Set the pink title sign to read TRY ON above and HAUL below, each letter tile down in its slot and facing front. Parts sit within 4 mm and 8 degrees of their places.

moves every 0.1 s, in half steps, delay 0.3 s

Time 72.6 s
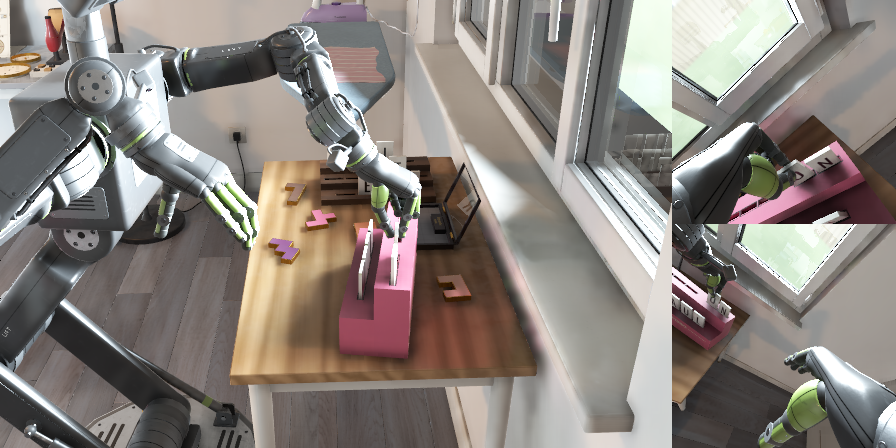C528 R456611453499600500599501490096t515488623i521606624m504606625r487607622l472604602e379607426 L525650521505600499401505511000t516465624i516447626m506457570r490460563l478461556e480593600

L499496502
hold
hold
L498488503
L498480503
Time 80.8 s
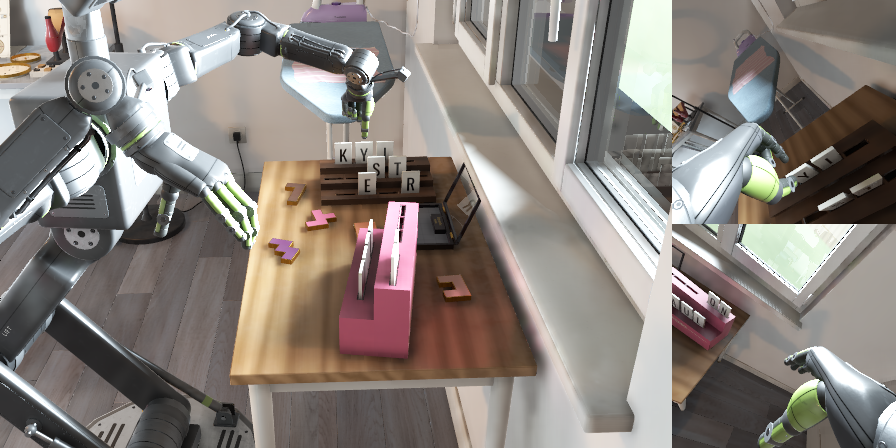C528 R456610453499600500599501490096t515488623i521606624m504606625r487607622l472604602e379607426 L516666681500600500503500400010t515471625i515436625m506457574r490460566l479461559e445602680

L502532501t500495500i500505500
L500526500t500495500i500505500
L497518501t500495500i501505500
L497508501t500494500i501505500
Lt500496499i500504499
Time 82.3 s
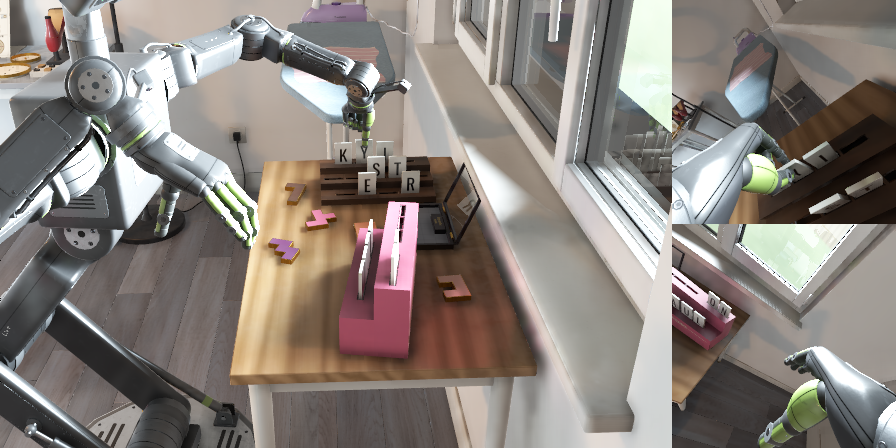C528 R456610453499600500599501490096t515488623i521606624m504606625r487607622l472604602e379607426 L516672682500600501504501400000t515461625i516444625m506456571r490459563l479461557e447605679

L505446400500510500500e534472472
L508468382502520501500e540480467
L508480377500532500500e537484467
L508484375500546500500e534488468
L507484376500558500500e527484470
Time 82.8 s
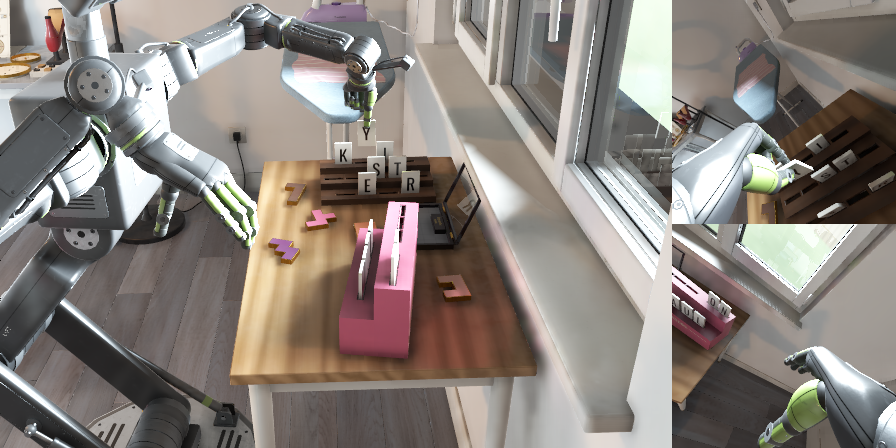C528 R455610453499600500599501490096t515488623i521606624m504606625r487607622l472604602e379607426 L518654664501600501499501400000t515461625i516444625m506456571r490459563l479461557e449598677

L507484379500564500500e530486467
L508484377498564499500e527484468
L508484377498566499500e529482461
L507484379501566498500
L507484379501566498500
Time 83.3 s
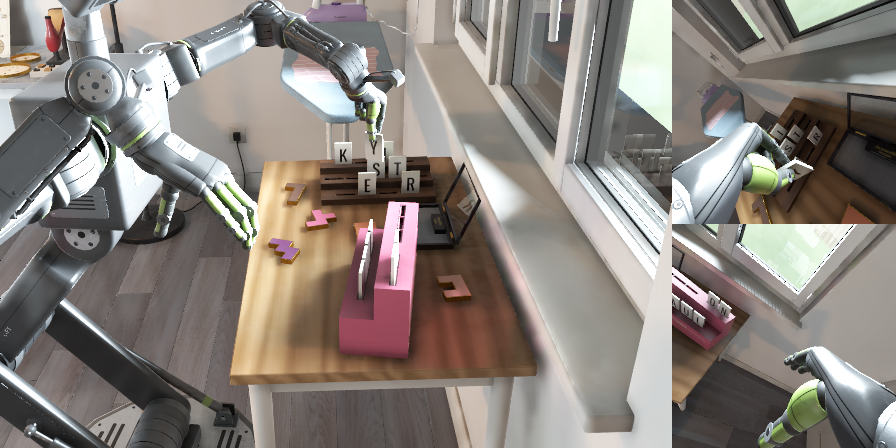C528 R456610453499600500599501490096t515488623i521606624m504606625r487607622l472604602e379607426 L521650630501600502451502413000t515461625i516444625m506456571r490459563l479461557e459594668

L508486377498566499500
L508484377498566499500e526488455
L507482379498564499500e525486452
L507482379498560499500e527490446
L507484379498554499500t501497499m500500499r500500499l500500499e528496441
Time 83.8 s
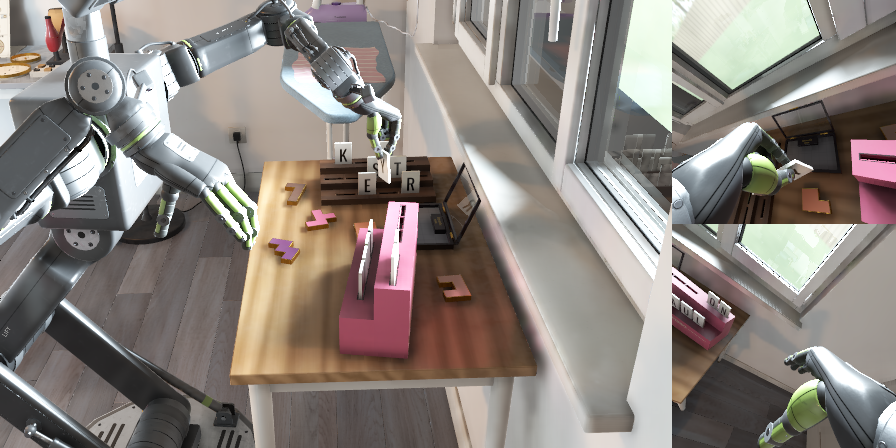C528 R456611453499600500599501490096t515488623i521606624m504606625r487607622l472604602e379607426 L523646596503600501409503458000t515461625i516444625m506456571r490459563l479461557e467591657

L508484377498544499500e529496425
L509486380500530500500e529498415
L508492389498516499500e526500409
L507504405498506499500e519504416
L504516437498502499500
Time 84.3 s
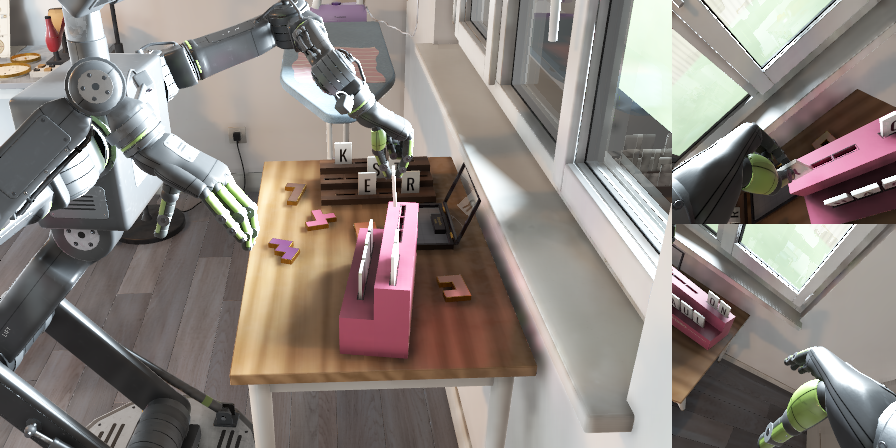C528 R456611453499600500599501490096t515488623i521606624m504606625r487607622l472604602e379607426 L526642562504600500400503506000t515461625i516444625m506456571r490459563l479461557e475588640

L501524467
L500516490
hold
L498498503
hold
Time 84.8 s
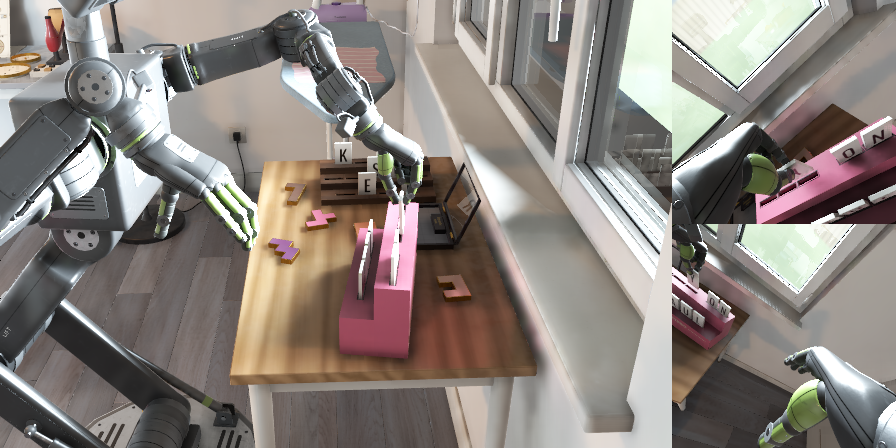C528 R456611453499600500599501490096t515488623i521606624m504606625r487607622l472604602e379607426 L528646543504600500401504511000t515461625i516444625m506456571r490459562l479461556e480590621

hold
hold
L498498503
L497498505
hold
hold
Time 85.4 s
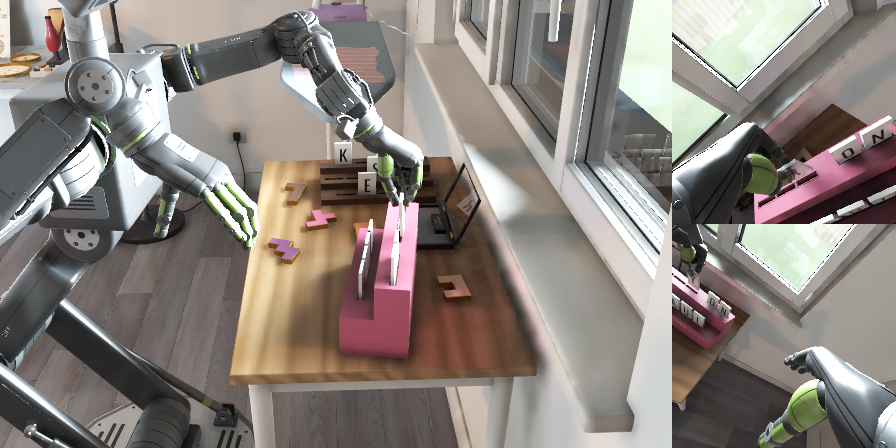C528 R456611453499600500599501490096t515488623i521606624m504606625r487607622l472604602e379607426 L528646543504600500401504511000t515461625i516444625m506456571r490459562l479461556e480590621

hold
L501498503501500503500
L498500503503500509500
L496502502503500509500
L497506501
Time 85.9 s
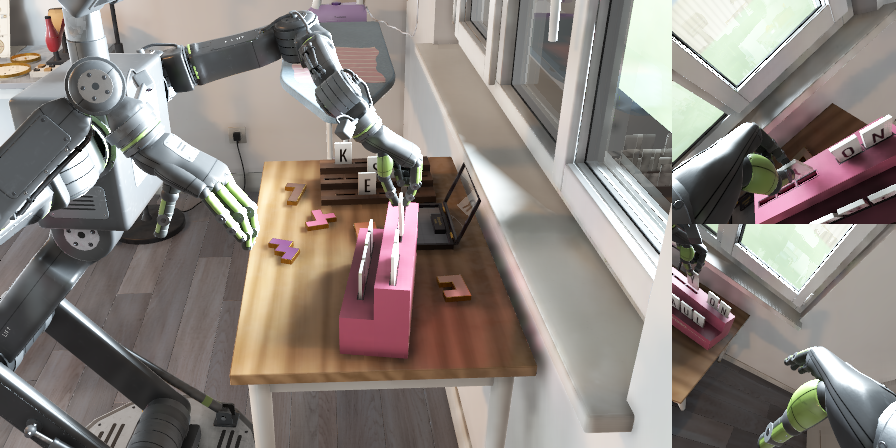C528 R456611453499600500599501490096t515488623i521606624m504606625r487607622l472604602e379607426 L527646543504600500401504511000t515461625i516444625m506456571r490459562l479461556e480590621

L499508502
L498508503
L498508503
L498510503
L499510502
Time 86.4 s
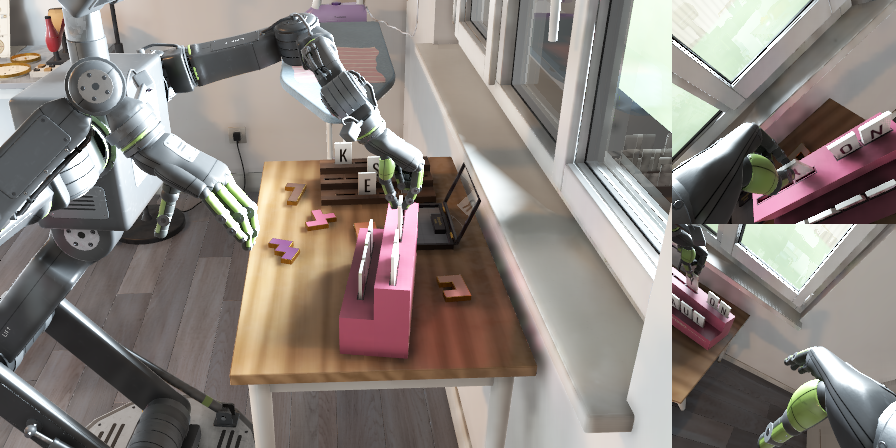C528 R456611453499600500599501490096t515488623i521606624m504606625r487607622l472604602e379607426 L527648543499600501401499511000t515461625i516444625m506456571r490459562l479461556e480591620

L499508502
L499508502
L498508503
L498506503
L499502502
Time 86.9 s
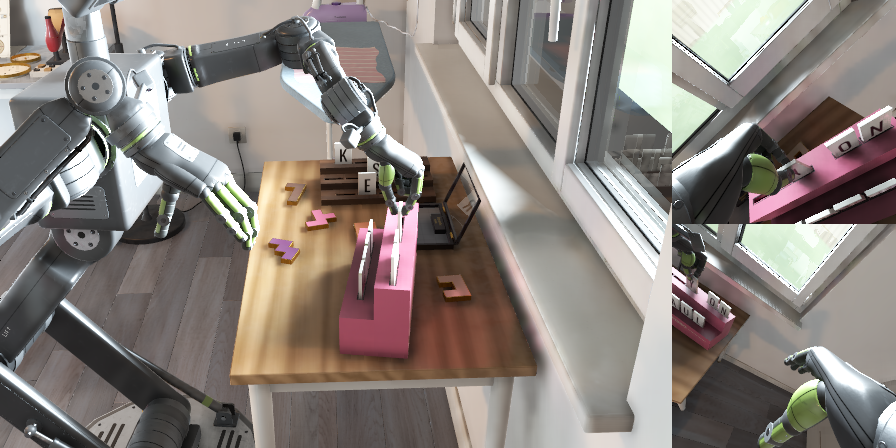C528 R456611453499600500599501490096t515488623i521606624m504606625r487607622l472604602e379607426 L527651544499600501401499511000t515461625i516444625m506456571r490459562l479461556e480593620

hold
hold
L498498503
Lt500498500i500501500
L496498502t499500500i500501500
L496498502t500502500i500498500
